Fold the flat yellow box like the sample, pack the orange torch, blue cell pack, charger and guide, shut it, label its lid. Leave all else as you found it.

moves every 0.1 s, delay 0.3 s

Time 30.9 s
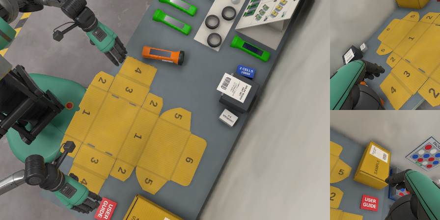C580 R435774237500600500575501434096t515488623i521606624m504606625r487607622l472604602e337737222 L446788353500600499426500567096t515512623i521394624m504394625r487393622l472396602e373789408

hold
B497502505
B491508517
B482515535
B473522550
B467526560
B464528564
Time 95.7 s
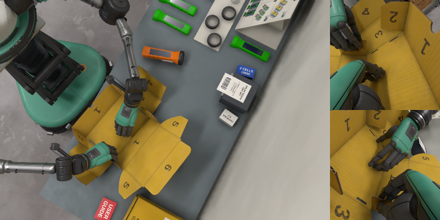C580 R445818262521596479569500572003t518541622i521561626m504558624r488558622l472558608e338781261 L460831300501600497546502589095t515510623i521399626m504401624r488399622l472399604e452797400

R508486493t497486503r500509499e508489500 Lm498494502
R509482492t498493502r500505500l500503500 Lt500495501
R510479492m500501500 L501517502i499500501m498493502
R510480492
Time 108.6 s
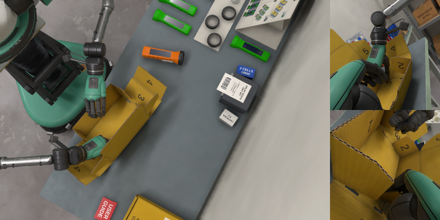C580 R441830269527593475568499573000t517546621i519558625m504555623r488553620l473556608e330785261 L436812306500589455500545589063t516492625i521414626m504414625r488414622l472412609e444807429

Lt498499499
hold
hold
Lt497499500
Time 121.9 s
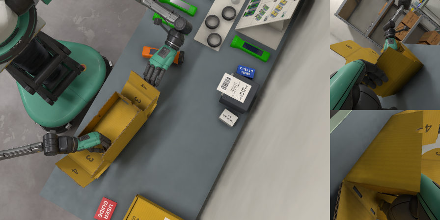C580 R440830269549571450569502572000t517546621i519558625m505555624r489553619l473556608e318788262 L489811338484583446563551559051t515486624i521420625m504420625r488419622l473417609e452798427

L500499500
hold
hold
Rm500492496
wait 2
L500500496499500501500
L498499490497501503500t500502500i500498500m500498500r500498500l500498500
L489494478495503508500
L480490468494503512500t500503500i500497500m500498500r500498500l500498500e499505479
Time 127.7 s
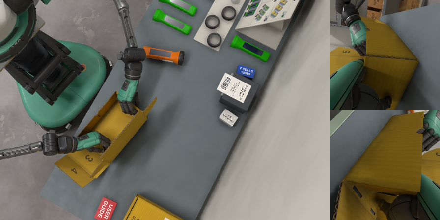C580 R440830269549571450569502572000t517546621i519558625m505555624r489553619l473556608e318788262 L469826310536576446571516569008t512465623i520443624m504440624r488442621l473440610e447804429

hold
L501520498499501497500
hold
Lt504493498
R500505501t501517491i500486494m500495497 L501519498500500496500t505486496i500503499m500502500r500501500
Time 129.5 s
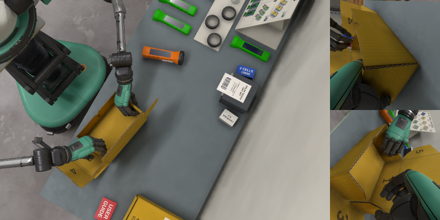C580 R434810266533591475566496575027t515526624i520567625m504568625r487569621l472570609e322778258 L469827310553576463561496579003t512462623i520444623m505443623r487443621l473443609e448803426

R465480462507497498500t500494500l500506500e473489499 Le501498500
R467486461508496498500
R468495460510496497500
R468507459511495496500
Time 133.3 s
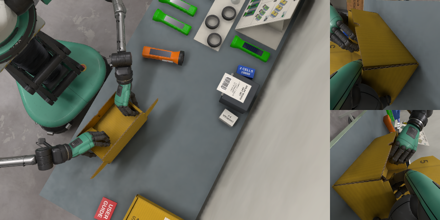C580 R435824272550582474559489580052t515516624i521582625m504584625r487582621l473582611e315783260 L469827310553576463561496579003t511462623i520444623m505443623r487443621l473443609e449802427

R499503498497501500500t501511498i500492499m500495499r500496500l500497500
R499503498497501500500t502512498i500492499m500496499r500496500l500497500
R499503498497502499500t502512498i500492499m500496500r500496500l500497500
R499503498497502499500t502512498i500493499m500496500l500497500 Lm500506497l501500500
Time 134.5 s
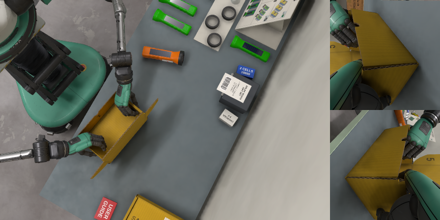C580 R433826269552577463562496578023t514532622i521571625m504568624r487567622l473569609e312783260 L469827310553576463561496579003t511462623i520444623m504443623r487443621l473443609e449802427

R501500496501499499500t503516495i499483496m501495499l500499500
R501500497t503516494i499482495m500493498r500498500l500498500
Rt503517494i500481495m500493498l500498500
Rt504519493i500481494m500492497r500498500l500498500
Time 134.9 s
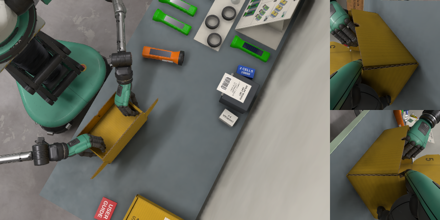C580 R433826268553577465561495579018t515535622i521569625m504567624r487565621l473568609e311782260 L469827310553576463561496579003t511462623i520444623m504443623r487443621l473443609e449802427

Rt504519493i499481494l500498500
Rt504521492i498480494m500492498r500498500l500498500
Rt503519493i499481494r500498500l500498500
Rt504522491i499480493m500491497
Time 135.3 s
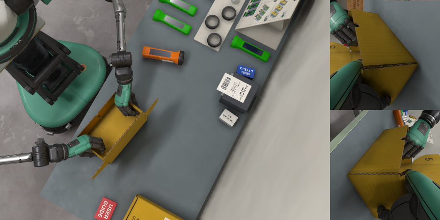C580 R433826268553577465561494579015t515536622i522567625m504565624r487564622l473566609e311783260 L469827310553576463561496579003t511462623i520444623m504443623r487443621l473443609e449802427

Rt505524489i499480492r501494498
Rt505526489i499478492m500490496l500498500
Rt505527488
Rt505528487i500478492m501489496
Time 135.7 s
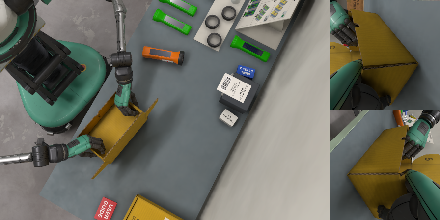C580 R433826268553577465561494579013t515537622i521565625m504564624r487563622l473564609e311782260 L469827310553576463561496579004t511462623i520444623m504443623r487443621l474443609e449802427

Rt505529486i499478491r500495498
hold
Rt506529486i499480492
R502505499504495498500t505522491i501484495m500493497r500496499
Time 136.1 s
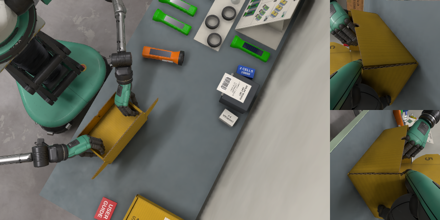C580 R433826267553577464561494579010t515538622i521563625m504562624r488561621l473562609e311782260 L469827310554576463561496579004t511462623i520444623m504443623r487443621l474443609e449802427

R503512498508490494500t504515495i501488496m500495498r500497499
R503516498508491494500t503510497i501490497r500498499
R503520499505495497500t503507498i500492497m500496498
R502523499t501510497i500495499m500500499r500499500
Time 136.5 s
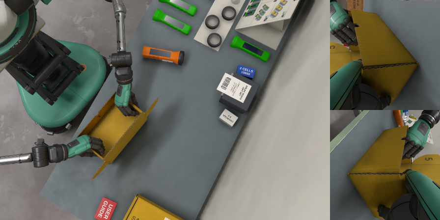C580 R433826267556577469558491581010t515538622i521563625m504562624r487561621l473562609e311784260 L469827310554576463561496579004t511462623i520444623m504443623r487443621l474443609e449802427

R501526499t501510497i500497499m500501500
R501526498t502509497m500502501r500501501
R501525498t503508498i500498500r501500500
Rt503508498i500499500
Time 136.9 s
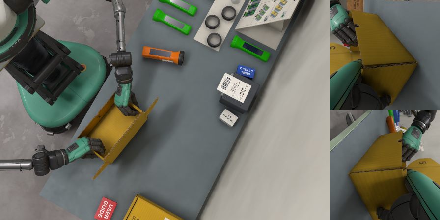C580 R434827268560576476553483583013t514533624i521561624m504561623r487560621l473562609e312785261 L469827310554576463561496579004t511462623i520443624m504443623r487443621l474443609e449802426

hold
Rt503508498
hold
hold
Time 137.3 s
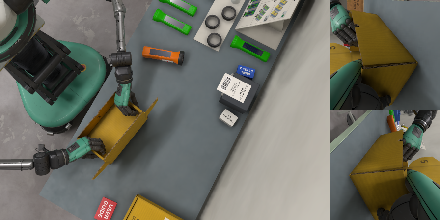C580 R434828268558578476554484582014t512532624i521560625m504562624r488560621l473562609e312785261 L469827311554576463561496579004t511462623i520443624m504443623r487443621l474443609e449802426

R500508498496499499500t504512497i500498499
R500498498494502500500t505524492i499491497m500496499r500498500
R501496499t507535483i499483493m500493497r500496499
R501497501498500498500t505534482i499482492m500492497r500495498
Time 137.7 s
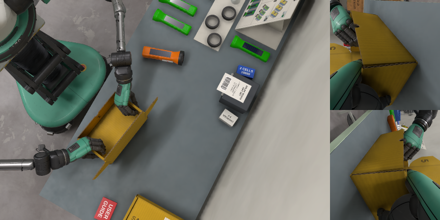C580 R434828268557578475555486582014t513533623i521561625m504562624r488560621l473562609e312785261 L469827311554576463561496579004t511462623i520443624m504443623r487443621l474443609e449802426

R501499502t504534481i499484493m500493497r500496498l500497500
Rm500494498
hold
Rt503534481l500498499
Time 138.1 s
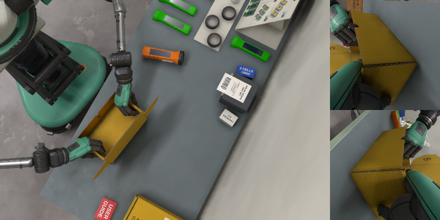C580 R434827267556578470557490581004t515538623i520556623m504558623r488559621l473561609e312783260 L469827310554576463561496579003t512462623i520443624m504443623r487443621l474443609e449802427

Rl500497499
Rl500498499
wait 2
R502504501503496496500t501528487i501489496m501496499r500498499l501499500
R502509501505494494500t499520492i501493498m501498500r500499500 Li500518492m500505498l499501500
R501513501t498516494i501496499m501500500l501500500
R501518501t497514494i501499499m500502500r500501501e499507503
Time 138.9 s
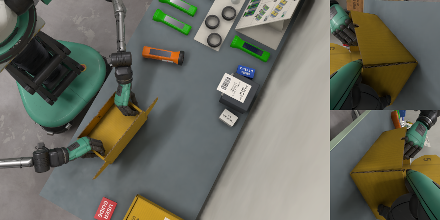C580 R434827267556578471557490582004t515538623i519556623m504557623r488558621l472559609e312784260 L469827310553576463561496579004t512462623i520444624m504443623r487443621l474443609e449802427

R501522500t502513495i500499499r500500501e500507503
R501525500t503511497l499500500e500509503
Rt503510497i500500501r500499500 Lt509465481i502519491l500499500
Rt503509498m500501501r500499499
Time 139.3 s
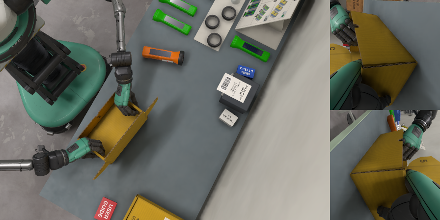C580 R434827267559577476554484583006t513535623i521556623m505558623r488558621l473560609e312784261 L469827311554576463561495579004t511462623i517443623m504443623r487443621l472444609e449802426

Rt503509498i500501501 Li500518492
Ri500501500 Li494514494l500501500
Rt503509498
Rr500501500 Li497517493
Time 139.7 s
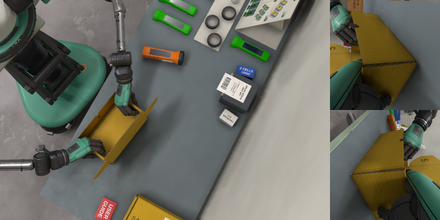C580 R434828267559577476555484582008t513534624i521556624m505559624r488558621l472560609e312784260 L469827310554576463561496579003t513462623i527444624m504443623r487444621l472443609e449802426

Li498519491l501500500
Rt504509498
Rm500501500
Rr500501500 Lt508466481i503521490
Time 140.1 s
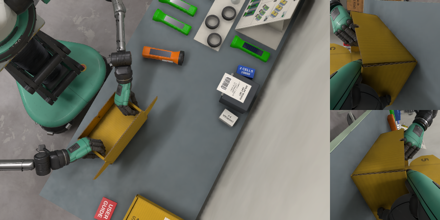C580 R434828268558578476555484582010t512533624i521557624m505560624r488558621l472560609e313785260 L469827311554576463561496579004t512461623i523443624m504442623r487443621l472443609e449802426

Lt508467483
R499517500t504507498i500502500m500501500r500502501l500501500 L504506499t504483494i502510497m500503499r501502499
R499512500t503500500i500507501m500505501r500506501l500507500 L504504499t499500500i497501500m499500500r500499500
R499507500t503492500i500512501m499509501r500511501l500512500 L504502499t499501500i496499500m500499500l500499500
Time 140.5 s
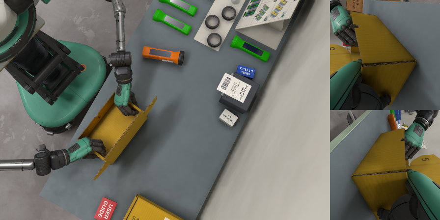C580 R434828267558578476555485582011t512533624i521557624m505561624r488559621l472560609e313785260 L469827311554576464561495579004t512461623i520443624m504442623r487443621l473443609e449802426

R499502500t503491500i500511501m500509500r500510500l500512500 L504499499t499501499i498499499m500498500r500498500l500498500
R499497499t502491500m500506500r500507500 L504495500t500501499i499498499m500498500r500498500l500497500
R499492499t500499500i501500500m500499500r500500499l500499500 L503490501i499500500m500499500r500499500l500498500
R500483499500499501500t500497500i500503500m500503500r500503500l500503500 L502482501501500504500t501509500i499493500m500493500r500491500l500492500
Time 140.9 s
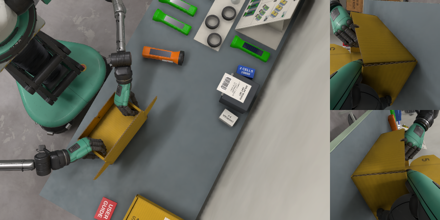C580 R434828268558578477554485583023t514528624i521566625m504567625r488567622l472569609e312785260 L469827310553576464561495579007t512463623i517441625m503441623r487442621l473443609e449802426

R501474499503500508500t500496500i500505500m500505500r500505500l500505500 L501474500503501510500t502515502i500486501m500488501r500489500l499485500
R503468498504501513500t500495500 L502468499505501514500t502516502i503485501m500488501r500489500l499486500
R503468497505502515500 L502468499506501515500t502510501i503491501m501492501r500491500l500489500
R503468497504502516500e524481495 L502468499505501515500i504498501l500495500
